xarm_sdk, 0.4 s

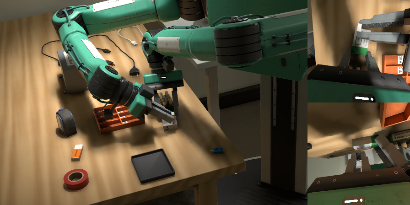R 395 -166 45, -47 61 -64, -79 -61 0, 14. L 349 -199 19, 32 25 -91, 62 -78 0, 39. Camera 1385 536 816, -69 -52 -51, -55 83 -11
right.set_servo_cartesian([395.1, -165.6, 44.7, -180.0, 50.5, -52.4])
right.set_gripper_position(106)
left.set_servo_cartesian([349.0, -199.0, 19.3, -180.0, -24.0, 38.6])
left.set_gripper_position(301)

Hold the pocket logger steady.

right.set_servo_cartesian([395.0, -165.4, 39.7, -180.0, 50.4, -52.4])
right.set_gripper_position(1)
left.set_servo_cartesian([349.0, -199.0, 19.4, -179.9, -24.0, 38.5])
left.set_gripper_position(226)
